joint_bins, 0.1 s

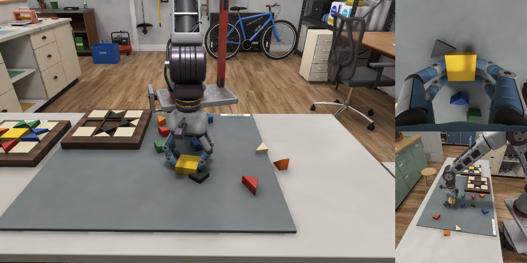R joints 12 34 99 0 47 105, 862 -121 36, 0 -1 -100, -45 -89 1, 51, tips 18 -34 147, 18 34 147, -18 33 146, -18 -34 147. Torso joints 345. Camera 1404 -242 443, -83 22 -50, 26 97 0

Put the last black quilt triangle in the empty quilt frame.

130 127 129 128 128 126 73 128 128 128 128 128 128 128 128 128 128 128 128 128
